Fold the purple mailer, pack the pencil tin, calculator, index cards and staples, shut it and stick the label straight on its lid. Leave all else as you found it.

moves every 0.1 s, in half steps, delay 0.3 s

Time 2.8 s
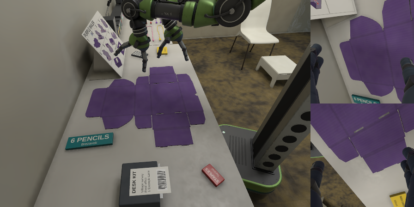C543 R519608453500600500405500531126t500425646i512574647m488574647e585528472 L468601430455588515583548472126t500575645i512426647m488426647e561538399

R504498501 L503498501
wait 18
B501500505
B504501517
B508502534
R502498499 B512503550
B514503561
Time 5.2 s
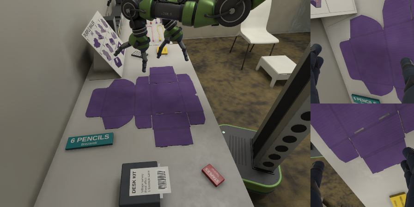C543 R518608451500600500405500531126t500425646i512574647m488574647e584528471 L468601429455588515584548473126t500575645i512426647m488426647e561538399

L501500496 B516504568
B516504571
B515504569
B513503561
B511502550
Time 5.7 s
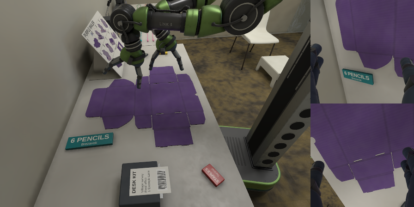C543 R508608423500600500401500511126t500425646i512574647m488574647e571528457 L463601390453588505587548490126t500575645i512426647m488426647e561537382

B508502535
B504501518
hold
hold
hold
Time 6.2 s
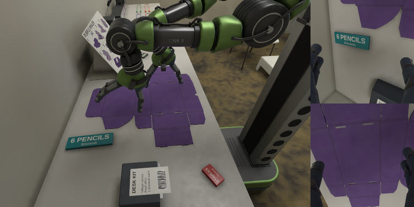C543 R506608395500600501400500492126t500425646i512574647m488574647e560528440 L467601355452588497588548506126t500575645i512426647m488426647e565538363

hold
hold
hold
hold
hold
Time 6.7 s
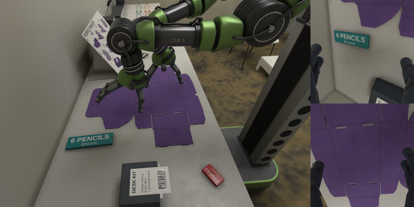C543 R506608396500600500400500492126t500425646i512574647m488574647e559528439 L468600355452588497588548506126t500575645i512426647m488426647e565538363

hold
hold
R503504503e493498498 L503504503e494500500
R503518503e493512498 L503518501e494516500
R503538501e492528496 L503538501e494532500
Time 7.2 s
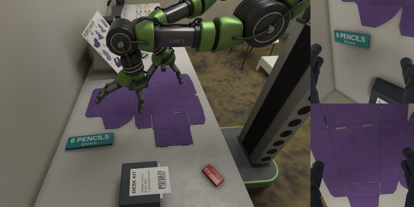C543 R506608396500600500400500492126t500425646i512574647m488574647e559528439 L467601355452588497588548507126t500575645i512426647m488426647e565538363

R503554503e492538496 L503554501e494544500
R503564503e490540495 L503564501e494548500
R503560503e490542495 L503560501e494548500
R503550503e495548498 L503550501e494548500
R503532503e500550500 L503532501e496544499
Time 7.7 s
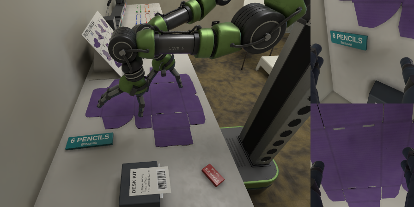C543 R506614396500600500400500492126t500425646i512574647m488574647e559532439 L468607355452588497588548507126t500575645i512426647m488426647e565542363

hold
L503504503
hold
hold
hold
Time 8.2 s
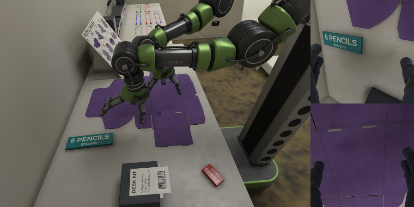C543 R506623396500600500400500492126t500425646i512574647m488574647e559543439 L468615355452588497588548507126t500575645i512426647m488426647e565552363

hold
R504500505500504500500t500505500i500495500m500495500 L510502505500496500500t500495500i500505500m500505500
R505504507500508500500t500512500i500488500m500488500 L522506509502492499500t500488500i500512500m500512500
R507508514500518500500i500489500m500489500 L540514517504482499500t500488500i500512500m500512500
R509512520500526500500t500511499i500490499m500490499 L555518522506474498500t500489500i500511500m500511500
R512514527499532498500t500511499i500490499m500490499 L565520527508468497500t500489500i500511500m500511500
R515514531499536498500t500511500i500489500m500489500 L570518528509464497500t500489500i500511500m500511500
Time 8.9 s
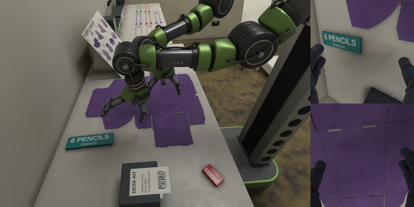C543 R506623396500600500400500493125t500428646i512570647m488570647e559544439 L468616355452588496588548507126t500572646i512429647m488429647e566554363

R517512534499538498500t500512500i500488500m500488500 L570514528511462496500t500489500i500511500m500511500
R518512536500538500500t500513497i500487497m500487497 L567512526513462495500t500489499i500511498m500511498
R518510538500538500500t500512493i500488493m500488493 L564508523512462493500t500489494i500511493m500511493
R519508540499538498500t500513486i500487486m500487486 L561506522512462493500t500488489i500512488m500512488
R521506541499538498500t500509493i500495497m500495497 L559502521512462493500t500488485i500512486m500512486
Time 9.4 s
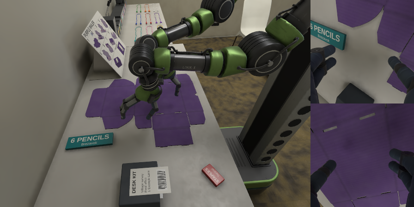C543 R507626400501600500401501515085t500448645i512551647m488551647e563551445 L480620360456589491584545529085t500552646i512449647m488449647e577562365

R521504541499538498500t500510498i500493499m500493499 L558500519512462493500t500494499i500504500m500504500
R524504542500538500500t500503495i500497494m500497494 L556498518514464493500t500499497i500501497m500501497
R523502545500538500500i500498493m500498493 L555498516514464493500t500497499i500502499m500502499
R525502546500538500500i500500494m500500494 L554498514514464493500t500488493i500509494m500509494
R526500548499538498500t500503498i500498499m500498499 L552498515514462493500t500498496i500500498m500500498
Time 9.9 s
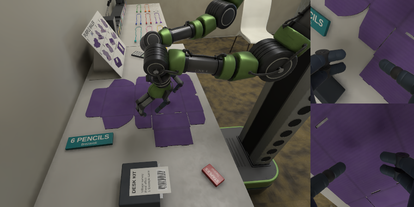C543 R511628408502600500408502540051t500467635i512535639m488535639e571560453 L492621364462592488575538554050t500534634i512467634m488467634e587568366

R526500548497538499500t500512494i500491496m500491496 L552498513514462493500t500495497i500503498m500503498
R527498550497538499500t500499500i500499499m500499499 L554498512514462493500t500503499i500499499m500499499
R527498552498538501500t500496501i500502500m500502500 L554498512516464490500t500503500i500499499m500499499
R531498555500540500500 L555500512516464490500t500504500i500498499m500498499
R531498557500540500500 L555502510516464490500
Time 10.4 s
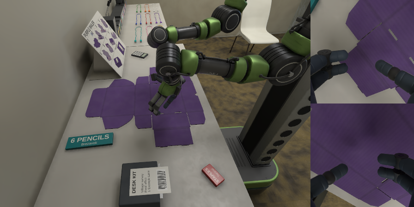C543 R515628417502600499422502563040t500472629i512529631m488529631e581567461 L503621367470595488560528575041t500529630i512471632m488471632e595571366

R532500559499538498500 L554504508516464490500
R533500560497538499500 L554506508516464490500
R533500562497538499500 L556508507515466488500
R535502566497538499500 L560512506517466487500
R536504570497538499500 L562516505517466487500
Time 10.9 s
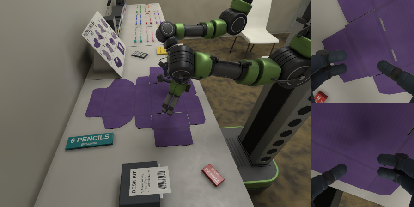C543 R521628428502600497442503582045t500468629i512531631m488531631e592573469 L514621369479597492540516590045t500532630i512469630m488469630e604574365

R538508574497538499500 L563524504516466486500
R539512577497538499500 L567530503516466486500
R538518582496538499500 L571540502515466484500
R537526582496536499500 L573548501514466486500
R534534575496530499500 L568554501512472487500
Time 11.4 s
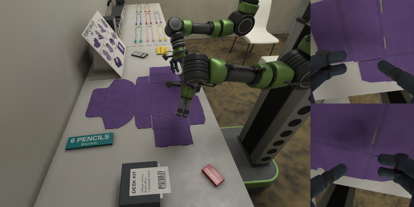C543 R527629441502600495466506594045t500468629i512531631m488531631e606576475 L525624371488599499518503598045t500532630i512469630m488469630e614576365

R527542562497524499500 L558556500509476490500
R518544543500516500500 L540552500506486493500
R511546524 L525550499504492494500
R504542511 L512544498
R503538503 L504538499
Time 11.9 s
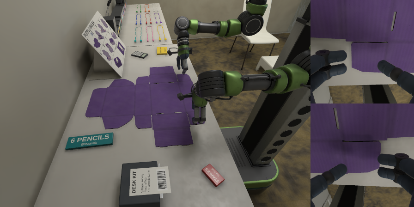C543 R534634457501600491488509599045t500468629i512531631m488531631e618578478 L539634371497600507496493600045t500532630i512469630m488469630e626578367

R503528501 L502530499
R502520499 L503520501
L503512501
R502508499 L503508501
L503508501500500500500i500499501m500499501
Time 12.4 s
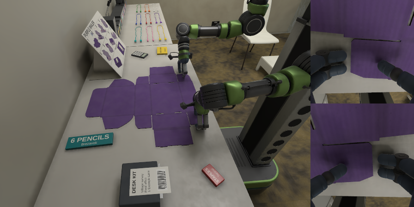C543 R535643460501600491492509599045t500468629i512531631m488531631e619578478 L542643371500600509493491599045t500532630i512469630m488469630e627578367

Ri500501501m500501501
hold
Li500499502m500499502
R504506499i500502502m500502502 L503506501
R505504496 L503504503
R505502490t500499500 L503502509t500501500
R506502483 L504502516
R508500476 L504502522i500499502m500499502
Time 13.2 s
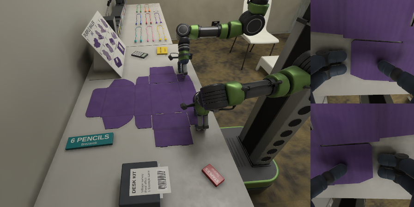C543 R535643460500600492492508599045t500468629i512530630m488530630e619578478 L542643371499600508492491599045t500532629i512470630m488470630e627578367

R507500474 L503500525i500499502
R506496476 L504496522t500499500
R505490483t500501500 L502490518
R505480485i500496500m500496500 L504480516i500503500m500503500
R505468485m500494499 L503468514i500505499m500505499
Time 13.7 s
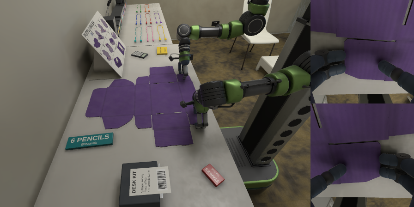C543 R535643457500600492492508599048t500467629i512533631m488533631e619578478 L542643374499600508492492599048t500533629i512468631m488468631e628578367

R505456483i500492498m500492498 L502454518i500507498m500507498
R506448476496500499500i500490497m500490497 L503446525503500501500i500509497m500510497
R505446468493500498500i500489497m500488497 L502446533506500500500i500511497m500511497
R506448459489500498500i500487496m500487496 L501448542511500500500i500513496m500513496
R507454450484500497500i500486496m500485496 L500456551517502500500i500514496m500515496
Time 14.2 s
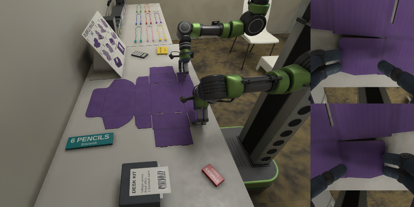C543 R536638455500600492492508599053t500468629i512538633m488538633e620578478 L542637376499600508492492599053t500532629i512461633m488461633e628578367

R508464442478500499500i500485496m500485496 L500464558522502501500i500515496m500516496
R508476435474500499500i500486497m500485497 L498478565526500501500i500515497m500515497
R508488433471500496500i500489499 L498490569530498500500i500511499
R506500434470506494500i500496502m500495502 L497500567532492499500i500504502m500505502
R504506435471514491500i500501504m500501504 L496508563530484495500i500499504m500499504
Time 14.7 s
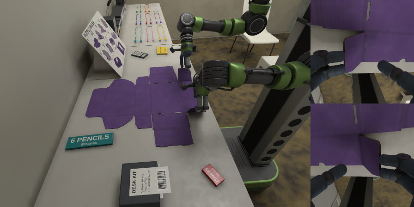C543 R536626447500599485493515599044t500468629i512529627m488529627e620577478 L541626384498599515493485599044t500532629i512471627m488471627e628577367

R501516440473524491500i500506505m500505505 L493518558528474494500i500495505m500495505
R499528445476534486500i500508505m500508505 L491530552526466490500i500492505m500492506
R498536454477538485500i500508502m500509504 L491538544526464488500i500492502m500491504
R498542465477538485500m500508503 L493544532523464487500m500492502
R498546477480530486500i500504500m500506502 L496546523519470489500i500496500m500494501
